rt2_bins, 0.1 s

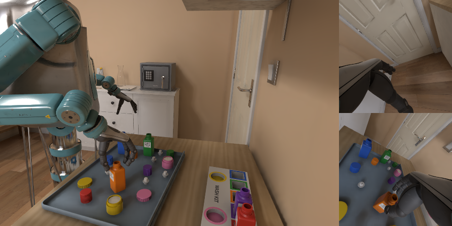R 174 -354 94, 0 0 -100, 95 30 0, 47, tips 15 16 124, 21 78 126, 4 78 125. L 336 368 43, 0 0 -100, -100 0 0, 96, tips 15 12 123, 21 -106 124, 4 -106 125. Base. Camera 111 -915 419, 37 89 -28, 93 -38 2

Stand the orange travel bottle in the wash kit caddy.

0 127 128 123 128 128 128 153 128 129 128 128 126 128 128 127 128 128 128 128 128 128 128 0 128 128 128 128 128 128 128 128 128 128 128 128
